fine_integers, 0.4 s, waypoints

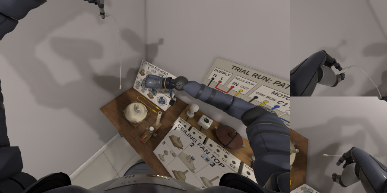R 582 -4 306, 66 38 -65, -20 92 34, 14, tips 15 26 124, 15 67 125, 6 44 74, -10 40 66, -22 39 59. L 656 185 650, 36 17 -92, -85 -33 -40, 0, tips 19 -36 124, 18 -58 127, 7 -45 63, -10 -43 55, -22 -42 51. Base. Head 0 50. Camera 128 1 734, 64 0 -77, 0 -100 0
58218,-421,30591,-768,23319,5068,1442,1489,2593,12405,1536,6692,12548,621,4378,7437,-1007,4009,6588,-2171,3915,5936,65617,18512,65002,-22938,15591,-2941,41,1879,-3622,12410,1821,-5791,12662,671,-4535,6270,-992,-4283,5546,-2223,-4176,5055,0,0,0,13,8710

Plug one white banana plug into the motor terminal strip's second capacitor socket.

60434,4665,28728,-6308,21851,4398,1403,1481,2596,12405,1444,6716,12495,612,4316,7419,-1009,4010,6594,-2151,3915,5945,65601,18454,65018,-22942,15596,-2946,0,2105,-5360,11788,1881,-3920,11924,673,-4543,6272,-1002,-4301,5531,-2193,-4176,5046,7,0,1,9,8697
